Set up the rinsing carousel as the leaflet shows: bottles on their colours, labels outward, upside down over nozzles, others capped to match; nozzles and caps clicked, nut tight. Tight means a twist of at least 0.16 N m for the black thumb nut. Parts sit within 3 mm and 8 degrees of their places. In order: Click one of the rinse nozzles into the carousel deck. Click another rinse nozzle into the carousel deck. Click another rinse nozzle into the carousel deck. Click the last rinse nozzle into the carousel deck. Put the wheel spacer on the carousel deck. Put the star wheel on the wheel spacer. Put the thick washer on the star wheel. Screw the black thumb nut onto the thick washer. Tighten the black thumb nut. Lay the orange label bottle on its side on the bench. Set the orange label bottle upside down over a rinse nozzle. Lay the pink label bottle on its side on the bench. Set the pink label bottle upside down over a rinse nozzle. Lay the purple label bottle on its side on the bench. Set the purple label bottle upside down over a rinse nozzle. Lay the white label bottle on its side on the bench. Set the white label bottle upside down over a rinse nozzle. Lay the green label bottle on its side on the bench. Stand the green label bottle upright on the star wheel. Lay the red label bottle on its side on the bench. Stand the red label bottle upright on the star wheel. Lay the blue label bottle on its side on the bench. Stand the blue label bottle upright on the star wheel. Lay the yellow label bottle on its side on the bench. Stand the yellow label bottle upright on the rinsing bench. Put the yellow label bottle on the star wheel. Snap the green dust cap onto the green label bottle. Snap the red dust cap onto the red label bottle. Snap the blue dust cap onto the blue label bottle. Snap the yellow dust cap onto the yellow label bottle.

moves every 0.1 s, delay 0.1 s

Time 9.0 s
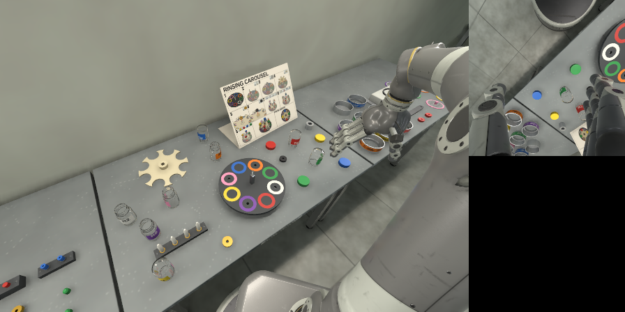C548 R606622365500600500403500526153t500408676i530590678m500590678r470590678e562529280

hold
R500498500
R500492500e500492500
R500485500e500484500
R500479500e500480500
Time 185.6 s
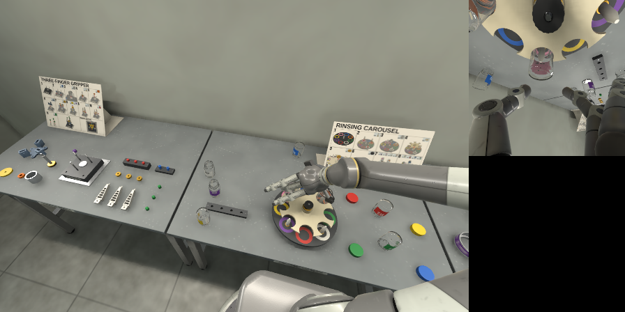C548 R557670369465582545419497441061t500457676i530621660m500541678r470624657e613552267

R471494507490508494500
R471497508490507494500i500505496
R471498508490507494500
R470499508490507494500
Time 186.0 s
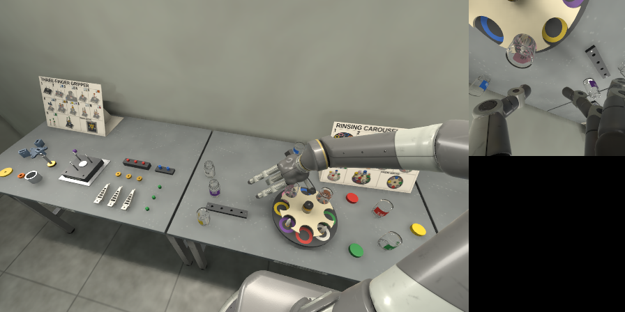C548 R544668372477591534413496451061t500457676i530621661m500541678r470624657e590539280

R470499507489507494500i500501499
R469500508488508495500
R467500509487508495500
R465500510487508495500
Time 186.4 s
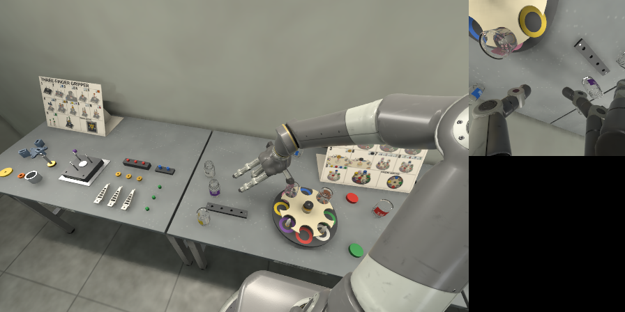C548 R531668375488597520407496463061t500457676i530625657m500541678r470625657e575538293

R461501510485510495500
R457501511483511495500
R454502513482511496500
R452502513481512496500
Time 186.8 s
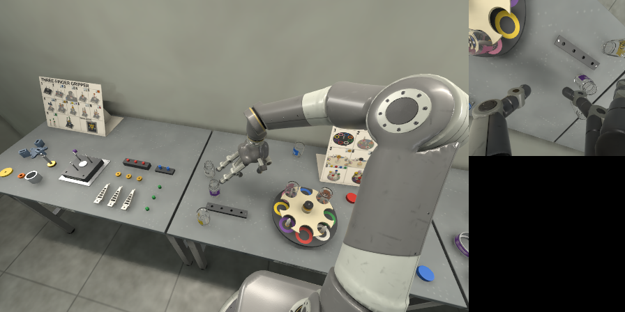C548 R514668379497600499403496478061t500457676i530625657m500541678r470625657e564547311

R453502512481512497500
R455503512482511498500
R460504511483510500500
R463505510484510501500
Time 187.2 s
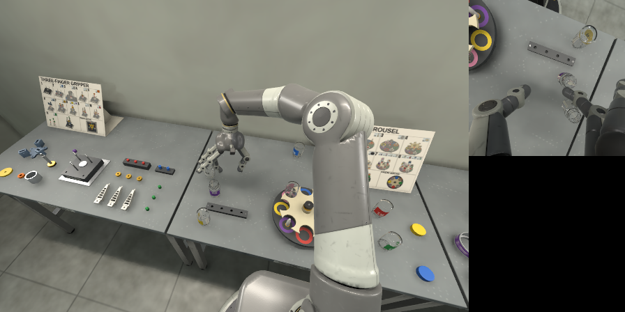C548 R493668384498596470400497497061t500457676i530625657m500541678r470625657e547565330

R468507509486509501500
R478512506491506500500
R489513503495503500500
R498508501498501501500
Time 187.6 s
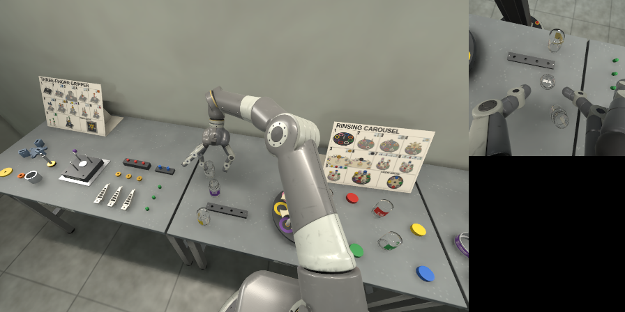C548 R479672387493588452401498510061t500457676i530625657m500541678r470625657e533585339

R500503501
hold
hold
hold
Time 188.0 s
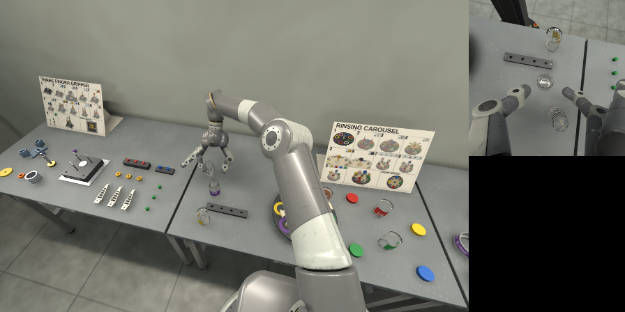C548 R478674388492587451401497511061t500457676i530625657m500541678r470625657e532588340

hold
hold
R500517494t500505500m500495500
R500533488
R499536486m500495500e509509504
